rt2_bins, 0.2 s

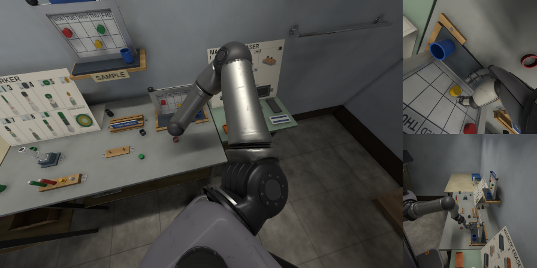R 514 -273 875, 83 -55 -6, -3 5 -100, 35, tips 12 16 105, 20 63 106, 5 63 105, -9 34 55. Base. Head -43 59. Camera 101 -48 1411, 38 -35 -86, -68 -74 0

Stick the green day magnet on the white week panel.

0 120 150 130 156 149 114 128 128 128 128 128 128 128 128 128 128 128 128 128 128 128 128 128 128
